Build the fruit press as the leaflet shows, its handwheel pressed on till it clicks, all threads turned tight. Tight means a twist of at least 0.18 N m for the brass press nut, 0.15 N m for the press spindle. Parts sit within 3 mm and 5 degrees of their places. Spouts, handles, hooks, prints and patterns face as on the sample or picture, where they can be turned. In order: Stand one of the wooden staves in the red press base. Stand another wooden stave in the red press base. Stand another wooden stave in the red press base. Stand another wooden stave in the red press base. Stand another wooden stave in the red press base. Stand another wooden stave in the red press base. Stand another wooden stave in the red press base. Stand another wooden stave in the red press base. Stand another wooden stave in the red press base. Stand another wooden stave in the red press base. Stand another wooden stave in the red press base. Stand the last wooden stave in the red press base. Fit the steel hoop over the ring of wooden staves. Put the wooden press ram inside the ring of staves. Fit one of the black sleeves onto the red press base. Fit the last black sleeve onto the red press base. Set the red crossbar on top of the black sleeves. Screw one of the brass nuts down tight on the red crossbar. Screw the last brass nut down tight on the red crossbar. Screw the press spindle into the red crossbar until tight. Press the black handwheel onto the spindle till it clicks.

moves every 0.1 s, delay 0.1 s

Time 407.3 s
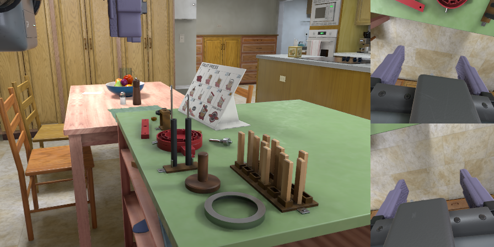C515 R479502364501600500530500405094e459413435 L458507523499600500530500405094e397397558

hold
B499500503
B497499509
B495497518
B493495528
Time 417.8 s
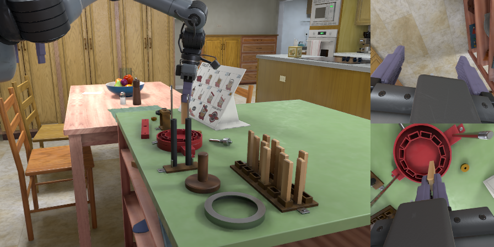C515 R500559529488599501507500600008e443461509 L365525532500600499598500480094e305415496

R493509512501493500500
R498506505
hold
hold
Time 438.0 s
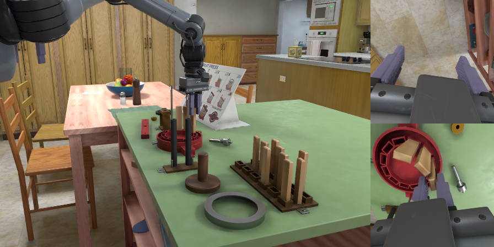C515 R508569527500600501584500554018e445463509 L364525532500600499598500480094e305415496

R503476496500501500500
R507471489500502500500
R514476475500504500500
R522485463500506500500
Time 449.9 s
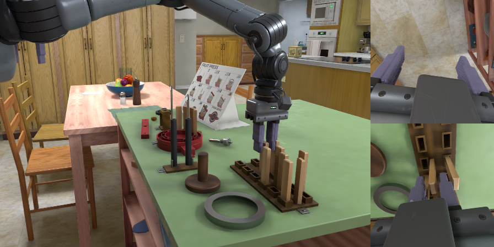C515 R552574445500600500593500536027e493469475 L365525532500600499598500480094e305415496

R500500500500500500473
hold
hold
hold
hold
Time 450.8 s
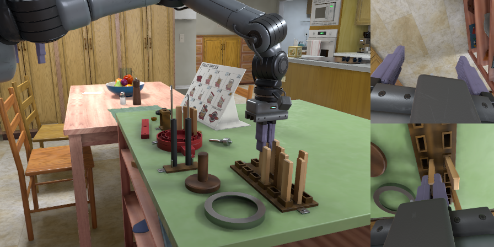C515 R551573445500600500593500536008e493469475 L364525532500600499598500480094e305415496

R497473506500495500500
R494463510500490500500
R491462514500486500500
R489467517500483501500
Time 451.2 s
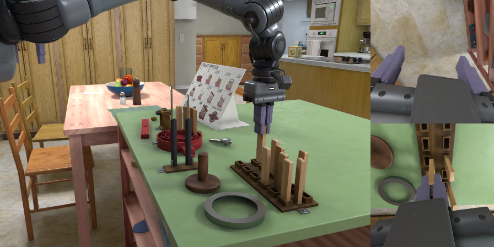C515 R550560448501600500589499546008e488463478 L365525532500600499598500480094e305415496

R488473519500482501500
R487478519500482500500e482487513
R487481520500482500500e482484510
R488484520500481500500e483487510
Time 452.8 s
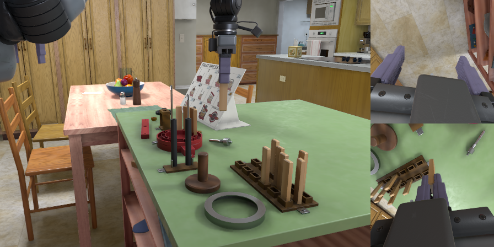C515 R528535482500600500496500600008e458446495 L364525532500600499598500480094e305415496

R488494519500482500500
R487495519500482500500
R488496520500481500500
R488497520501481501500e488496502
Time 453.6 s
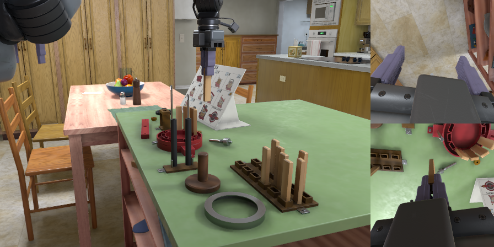C515 R517532499500600500443500582008e445442498 L365525532500600499598500480094e305415496

R488505520500482500500
R488508519500482500500
R488514519500482500500
R488521518500483500500
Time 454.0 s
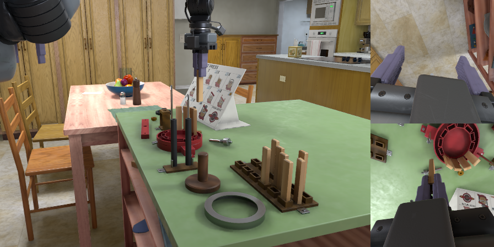C515 R512534508500600500423500563008e440445502 L365525532500600499598500480094e305415496

R490532515500485500500
R493542511501489500500
R496546506501494500500
R499544502
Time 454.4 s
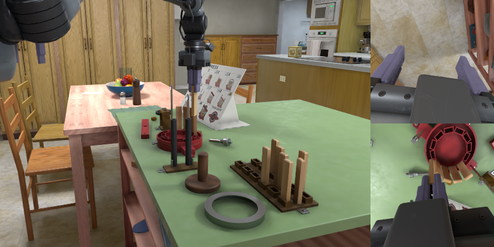C515 R508550514500600500412500547008e438454507 L365525532500600499598500480094e305415496

R500533500500500500500
R500520500
R500509500e503502500
hold
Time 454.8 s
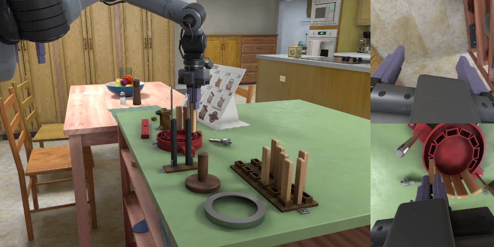C515 R508563514500600500411500546008e440463510 L364525532500600499598500480094e305415496

hold
hold
R500504502
R500509502
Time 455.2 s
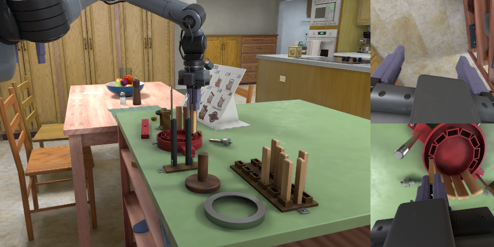C515 R508563514500600500411500546008e440462510 L364525532500600499598500480094e305415496

R500512501
R500513500
R500512500
R500510500
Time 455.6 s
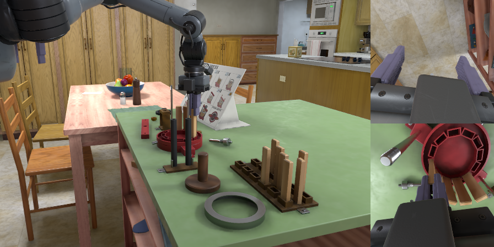C515 R508568515500600500411500546008e441465511 L365525532500600499598500480094e305415496

R500505500
hold
hold
R500500500500500500510
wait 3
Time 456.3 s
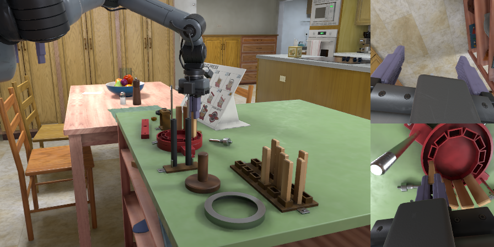C515 R508570515500600500411500546008e441467511 L365525532500600499598500480094e305415496

hold
hold
R500496500
R500489500
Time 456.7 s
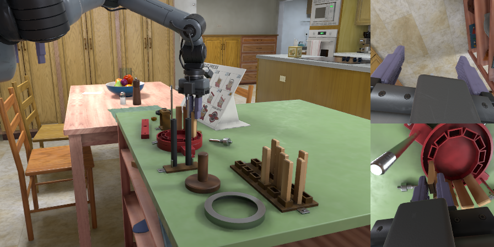C515 R508570515500600500411500546018e441467511 L365525532500600499598500480094e305415496

R501479499500499500509
R503469496500498500500
R510467487499496500500
R520474475498491501500
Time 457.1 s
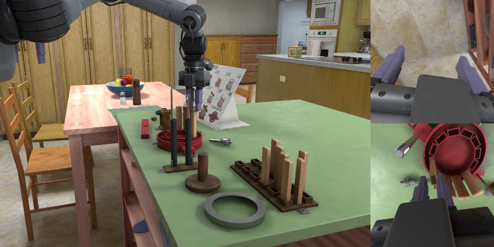C515 R508561514500600500411500545018e440462510 L364525532500600499598500480094e305415496

R528485465498488501500
R533493459498486501500
R533499457498485501500
R534502457498485501500e536500485
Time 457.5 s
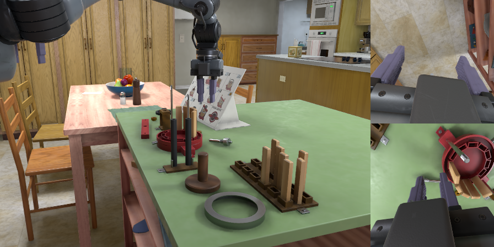C515 R520553500500600497404500529027e450460506 L365525532500600499598500480094e305415496

R534503457498485501500e537496480
R534502457498485500500e535502481
R534503457498485500500
R534504458498485500500
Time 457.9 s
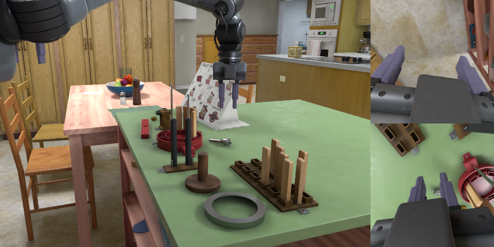C515 R534554481499600494400500507027e465461499 L365525532500600499598500480094e305415496

R534505457498485500500
R534506457498485499500
R532509459498486499500
R530513462498487499500
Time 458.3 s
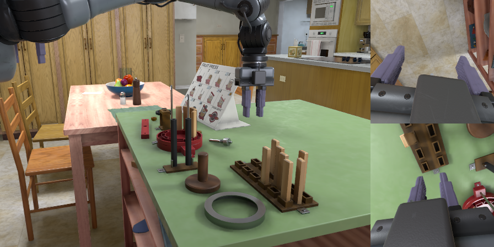C515 R549556462501600491401500484027e480467490 L365525532500600499598500480094e305415496

R524515471499490499500
R514514483500494500500
R506510493500497500500
R502505498
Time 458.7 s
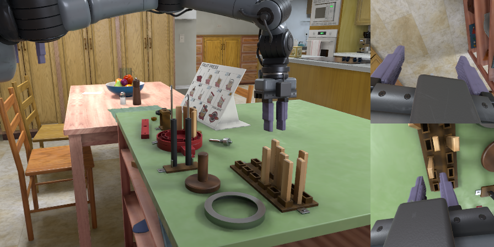C515 R559562449503599490405500469027e490474481 L365525532500600499598500480094e305415496

hold
hold
hold
R500504500
R500510500500501500500
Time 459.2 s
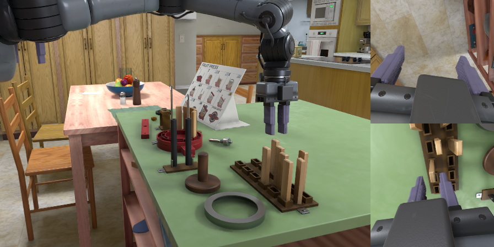C515 R560564448503599490405500468027e490475480 L365525532500600499598500480094e305415496

R500518500
R500522500
R500519501
R500513501
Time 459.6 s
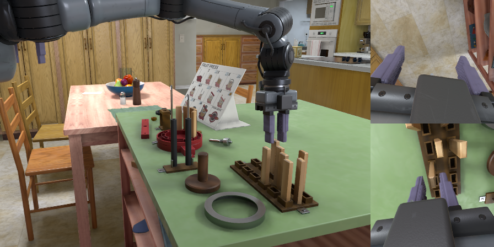C515 R560571448503599490405500469027e491479480 L365525532500600499598500480094e305415496

R500506500
hold
hold
R500500501500500500473
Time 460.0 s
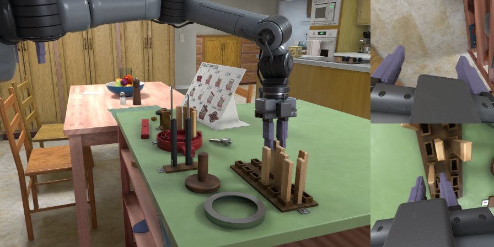C515 R560574448503599490405500469027e492481480 L365525532500600499598500480094e305415496

hold
R500500500
hold
hold
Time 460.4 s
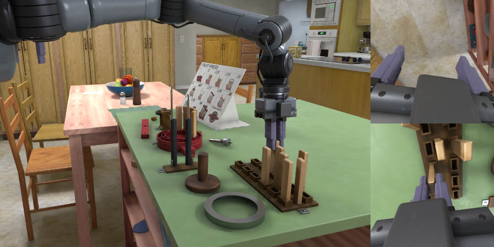C515 R560574449503599490405500469009e492481480 L365525532500600499598500480094e305415496

hold
R500496500
R500490501
R498479503500502500500
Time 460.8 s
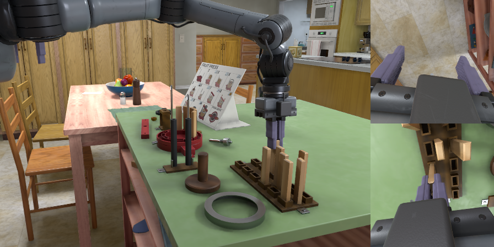C515 R560573449503599490405500469008e492480480 L364525532500600499598500480094e305415496

R494466507500505500500e490476507
R488459513500508500500e485469510
R481459519500512500500e479468514
R476463524499516500500e474464514
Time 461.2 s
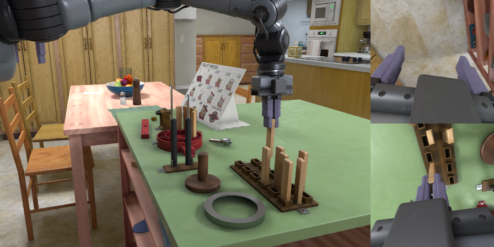C515 R556558453503599490402501478008e487471483 L365525532500600499598500480094e305415496

R473469528499517501500e472465512
R472474529500518501500
R472479529500519500500
R472483529500519500500
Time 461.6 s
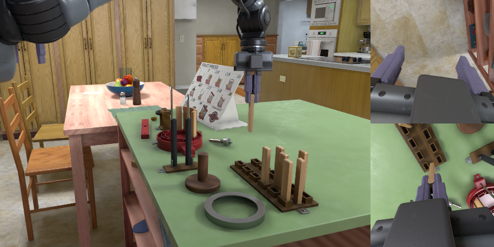C515 R544545465500599489400500505008e475457489 L365525532500600499598500480094e305415496

R471486529500518500500
R472487529500518500500
R472488530500518501500
R472489530500518501500
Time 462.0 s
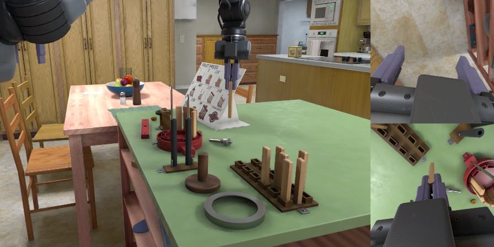C515 R532539478497599490405500532008e463449494 L364525532500600499598500480094e305415496

R472490529500519500500
R472492529500519500500
R472494529500518500500e478485500
R472496530500518500500
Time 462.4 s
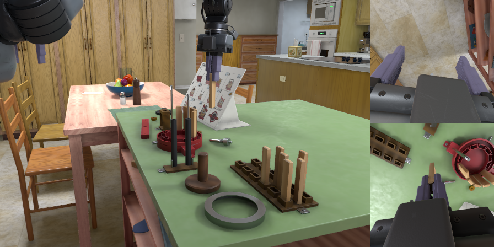C515 R519535491494599491418500558008e452443496 L364525532500600499598500480094e305415496

R472499530500519500500
R473506529500518500500e482500505
R474514527500517500500e485505508
R479525522500514500500
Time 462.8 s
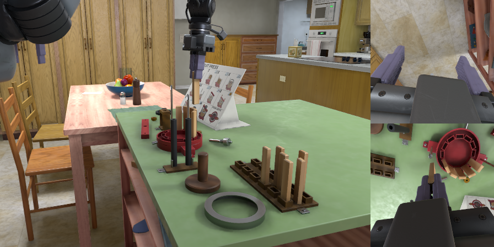C515 R507536504492599493437500577008e443439497 L365525532500600499598500480094e305415496

R488537513500509500500
R495545506
R498547501501501500500
R500539500
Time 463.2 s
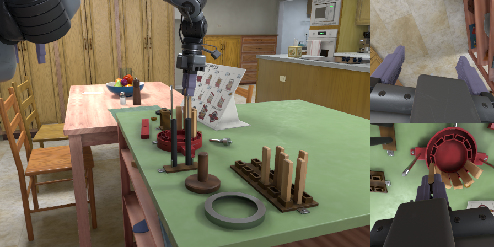C515 R503552509491599494446500584008e442447502 L365525532500600499598500480094e305415496

R500526500
R500514500
hold
hold
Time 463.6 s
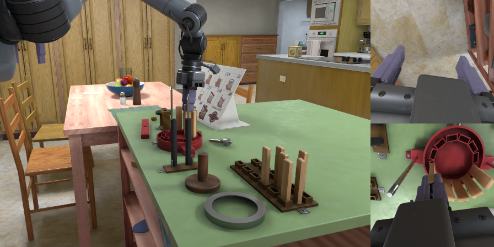C515 R502563509491599494446500584008e445454505 L364525532500600499598500480094e305415496

hold
hold
R501504500
R501509500
R501512500
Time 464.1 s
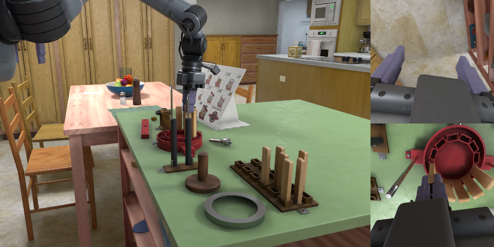C515 R503564509491599494446500584008e445455505 L365525532500600499598500480094e305415496

R500513500
R500512500
R500510500
hold
